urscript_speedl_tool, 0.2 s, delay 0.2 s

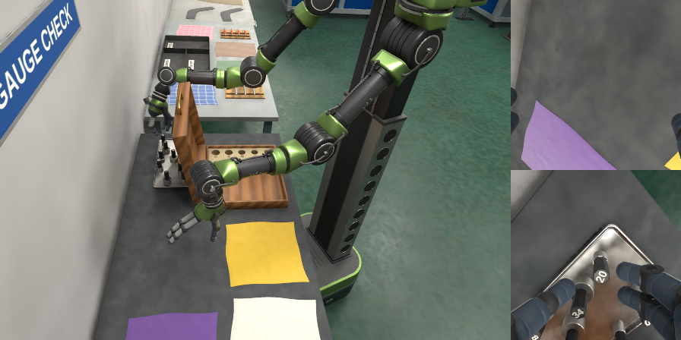R -342 922 1270, 0 100 0, 55 0 83, 35, tips 0 -26 146, 12 26 146, -12 26 146. L -123 880 671, -43 88 -21, 79 48 39, 126, tips 0 75 145, 12 -74 147, -12 -74 147. Base. Camera 1015, 5 66 75, 100 -7 0

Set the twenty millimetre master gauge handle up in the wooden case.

speedl(in_tool([-0.001, 0.000, 0.051, 0.00, 0.00, 0.00]), a=5) # right
rq_move(182) # right
set_thumb([0.000, 0.000, 0.000]) # right
set_index([0.000, 0.000, 0.000]) # right
set_middle([0.000, 0.000, 0.000]) # right
speedl(in_tool([0.000, 0.000, 0.000, 0.00, 0.00, 0.00]), a=5) # left
rq_move(0) # left
set_thumb([0.000, 0.000, 0.000]) # left
set_index([0.000, 0.000, 0.000]) # left
set_middle([0.000, 0.000, 0.000]) # left
set_base([0.000, 0.000, 0.00])
